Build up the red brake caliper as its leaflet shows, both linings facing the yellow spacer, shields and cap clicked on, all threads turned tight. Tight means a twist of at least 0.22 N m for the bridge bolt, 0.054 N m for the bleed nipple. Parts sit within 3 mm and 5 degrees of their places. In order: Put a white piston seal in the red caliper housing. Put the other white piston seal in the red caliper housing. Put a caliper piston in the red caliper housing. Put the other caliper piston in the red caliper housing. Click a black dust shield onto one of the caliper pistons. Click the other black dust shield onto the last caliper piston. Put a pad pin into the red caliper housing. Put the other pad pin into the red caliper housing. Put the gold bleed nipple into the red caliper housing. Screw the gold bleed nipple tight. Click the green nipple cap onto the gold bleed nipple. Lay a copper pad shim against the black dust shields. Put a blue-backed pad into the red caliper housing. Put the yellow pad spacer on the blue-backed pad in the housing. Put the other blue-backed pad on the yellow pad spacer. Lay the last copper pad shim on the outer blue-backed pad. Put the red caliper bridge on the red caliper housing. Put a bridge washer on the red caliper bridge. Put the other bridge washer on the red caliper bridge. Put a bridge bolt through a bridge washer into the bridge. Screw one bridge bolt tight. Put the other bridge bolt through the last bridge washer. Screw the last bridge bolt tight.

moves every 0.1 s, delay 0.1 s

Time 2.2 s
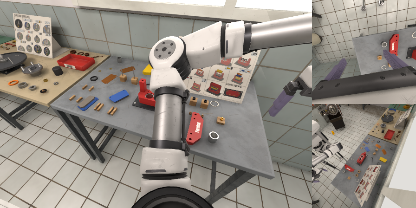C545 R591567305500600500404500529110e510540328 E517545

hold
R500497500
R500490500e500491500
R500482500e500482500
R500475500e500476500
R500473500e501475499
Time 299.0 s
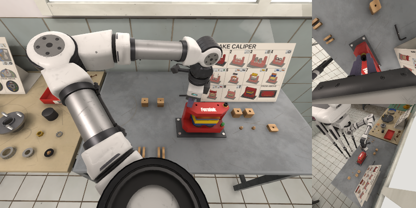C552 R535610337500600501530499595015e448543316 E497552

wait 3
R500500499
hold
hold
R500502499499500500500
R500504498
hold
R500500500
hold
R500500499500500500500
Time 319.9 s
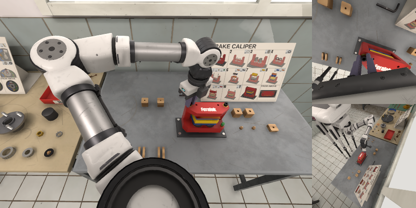C552 R535610337500600501585500552015e448546316 E497552

R500500500500549500500
R500500500500561500500
R500501499500564500500
R500501499500564500500
R499501499500564500500e500521505
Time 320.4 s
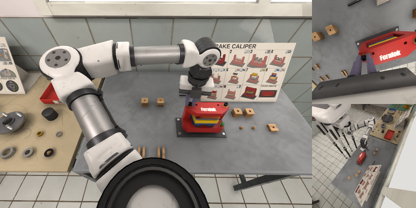C552 R535610337500600501597500476015e447553318 E497552

R499501500500564500500
R499501500500564500500
R499501500500564500500
R499501500500564500500
R499501500500563500500e501516503
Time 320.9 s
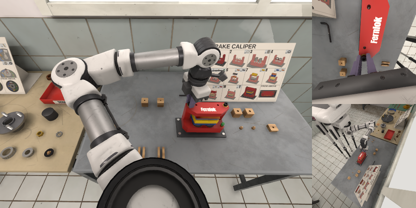C552 R535611337501600500520500402015e447562321 E497552

R499501500500563500500e501510502
R499501501500564500500e501498500
R499501501500564500500
R499501501500564500500
R499501501500564500500e499495499
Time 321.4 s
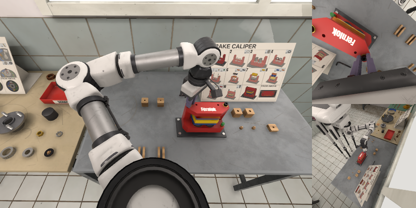C552 R535610337500600499421500439015e448565322 E497552

R499501502500564500500
R499501502500563500500
R500501502500563500500e499498500
R500501502500564499500e499490498
R500501502500564499500
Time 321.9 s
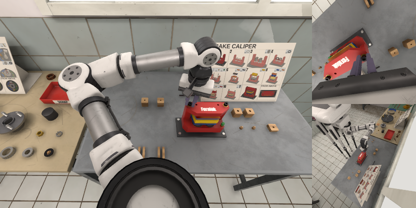C552 R535611337499600499411500545015e448566322 E497552

R500501502500558499500
R501501501501536499500
R501501501501514499500
hold
R501500501500500500500
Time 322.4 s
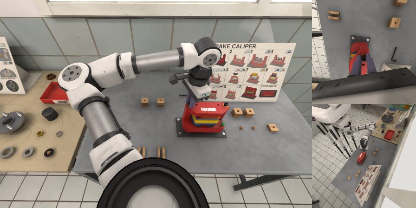C552 R535611337499600500467500595015e448566322 E497552

hold
hold
R500500500500500500500
hold
hold
hold
R500500500500500500510
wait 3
